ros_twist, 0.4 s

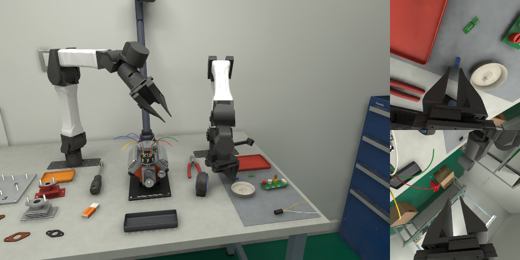R 352 61 277, 69 50 -52, -13 79 59, 22. L 305 297 18, 1 2 -100, 96 27 1, 21. Camera 1141 9 532, -92 17 -35, 18 98 0

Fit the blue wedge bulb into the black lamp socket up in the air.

right_twist: {linear: {x: 0.000, y: 0.000, z: 0.000}, angular: {x: 0.00, y: 0.00, z: 0.00}}
right_gripper: {position: 0.022}
left_twist: {linear: {x: 0.000, y: 0.002, z: -0.010}, angular: {x: 0.00, y: 0.00, z: 0.01}}
left_gripper: {position: 0.021}
